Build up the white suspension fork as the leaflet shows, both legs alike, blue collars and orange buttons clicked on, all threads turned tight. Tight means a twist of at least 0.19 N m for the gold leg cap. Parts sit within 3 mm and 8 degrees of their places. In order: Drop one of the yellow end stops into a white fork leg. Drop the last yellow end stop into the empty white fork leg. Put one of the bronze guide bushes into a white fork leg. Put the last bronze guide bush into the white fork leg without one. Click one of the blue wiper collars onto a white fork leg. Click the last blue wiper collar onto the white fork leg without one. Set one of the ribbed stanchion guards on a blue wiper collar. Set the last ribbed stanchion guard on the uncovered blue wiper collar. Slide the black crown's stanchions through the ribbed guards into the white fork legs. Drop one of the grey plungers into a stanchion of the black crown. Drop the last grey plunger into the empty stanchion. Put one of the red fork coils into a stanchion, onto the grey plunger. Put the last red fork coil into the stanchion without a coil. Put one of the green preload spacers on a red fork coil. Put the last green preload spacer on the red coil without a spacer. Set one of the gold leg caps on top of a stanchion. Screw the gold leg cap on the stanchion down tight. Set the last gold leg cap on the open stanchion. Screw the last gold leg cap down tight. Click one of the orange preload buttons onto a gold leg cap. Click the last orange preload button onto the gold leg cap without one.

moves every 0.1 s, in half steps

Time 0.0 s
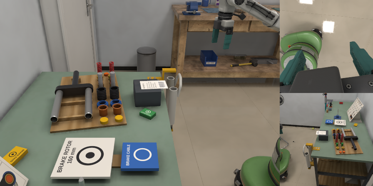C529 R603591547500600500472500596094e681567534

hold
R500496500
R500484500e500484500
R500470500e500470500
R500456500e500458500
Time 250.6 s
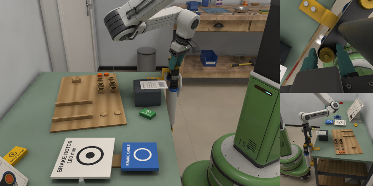C529 R543609519482597515565500576041e486546462

R499500498501466502500
hold
R500500500
hold
hold
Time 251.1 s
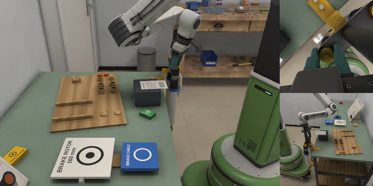C529 R543609519479597513553500585030e489550461

R502500499500504500500
R503500500500522500500e485480507
R503500503500546500500
R503500503500574500500
R505500503500596500500e452424518
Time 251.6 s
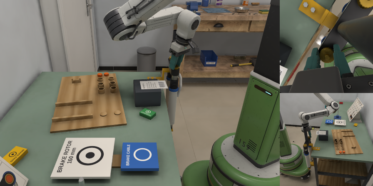C529 R543609520484597519577500564030e483543463

R505500503500606500500
R506500500498608501500e458406531
R506500500498608501500
R506500498500608500500e478404545
R505500496500606500500
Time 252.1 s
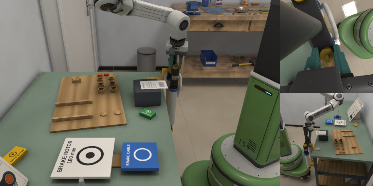C529 R545609520507597524595500470030e473518471

R505500496498604501500e501400568
R503500497498586501500
R500500500500562500500
R500500500500532500500
R498500501
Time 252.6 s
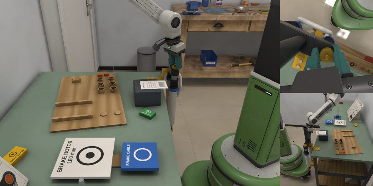C529 R546609519520597514556500417030e475501484

hold
hold
R498500501500500500511
hold
hold
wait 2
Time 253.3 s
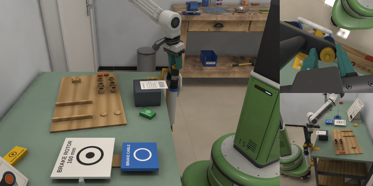C529 R545609519520597514556500417041e475501484

hold
R500500500500488500500
R500500500500468500500e493524480
R500500500500440500500
R498500501498414501500e491574447
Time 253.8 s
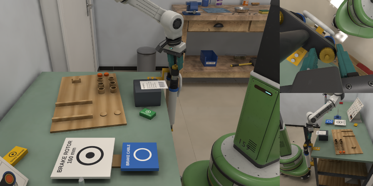C529 R545610519515597519579500439041e473507479

R495500504500398500500
R494500502501392502500e511596448
R496498501501392502500
R496498501500392500500e533594468
R494500500500392500500
